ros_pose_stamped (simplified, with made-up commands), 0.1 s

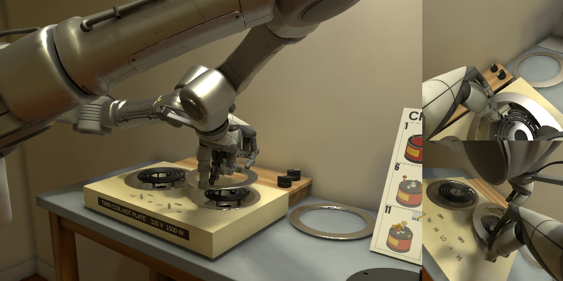R 506 -154 107, -8 10 -99, 92 40 -3, 5, tips 17 36 123, 18 66 124, 7 47 74, -11 45 66. L 644 -127 106, -3 -12 -99, -100 -1 3, 5, tips 17 -35 123, 18 -66 124, 7 -47 73, -11 -45 65. Base. Camera -81 -773 412, 67 70 -23, 72 -70 -2
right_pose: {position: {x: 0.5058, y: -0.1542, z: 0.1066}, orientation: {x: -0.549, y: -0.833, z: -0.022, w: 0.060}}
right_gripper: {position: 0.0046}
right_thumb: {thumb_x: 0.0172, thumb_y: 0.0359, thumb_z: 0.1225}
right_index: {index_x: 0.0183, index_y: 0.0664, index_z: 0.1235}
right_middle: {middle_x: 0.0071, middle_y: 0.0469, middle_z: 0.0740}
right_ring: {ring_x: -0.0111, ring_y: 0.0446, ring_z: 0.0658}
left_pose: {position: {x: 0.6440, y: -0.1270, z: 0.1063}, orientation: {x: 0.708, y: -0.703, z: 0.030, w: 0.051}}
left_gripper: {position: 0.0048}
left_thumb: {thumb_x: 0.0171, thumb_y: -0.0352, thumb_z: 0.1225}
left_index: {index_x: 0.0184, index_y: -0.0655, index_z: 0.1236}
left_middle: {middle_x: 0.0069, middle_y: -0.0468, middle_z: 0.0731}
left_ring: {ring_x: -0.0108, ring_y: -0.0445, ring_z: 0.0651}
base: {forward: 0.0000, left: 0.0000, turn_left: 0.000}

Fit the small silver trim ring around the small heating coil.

right_pose: {position: {x: 0.5029, y: -0.1671, z: 0.0957}, orientation: {x: -0.554, y: -0.831, z: -0.018, w: 0.059}}
right_gripper: {position: 0.0000}
right_thumb: {thumb_x: 0.0182, thumb_y: 0.0412, thumb_z: 0.1200}
right_index: {index_x: 0.0190, index_y: 0.0621, index_z: 0.1223}
right_middle: {middle_x: 0.0071, middle_y: 0.0469, middle_z: 0.0739}
right_ring: {ring_x: -0.0110, ring_y: 0.0446, ring_z: 0.0657}
left_pose: {position: {x: 0.6422, y: -0.1420, z: 0.0961}, orientation: {x: 0.704, y: -0.707, z: 0.032, w: 0.054}}
left_gripper: {position: 0.0000}
left_thumb: {thumb_x: 0.0171, thumb_y: -0.0411, thumb_z: 0.1204}
left_index: {index_x: 0.0187, index_y: -0.0627, index_z: 0.1222}
left_middle: {middle_x: 0.0068, middle_y: -0.0469, middle_z: 0.0737}
left_ring: {ring_x: -0.0108, ring_y: -0.0445, ring_z: 0.0650}
base: {forward: 0.0001, left: 0.0000, turn_left: 0.000}
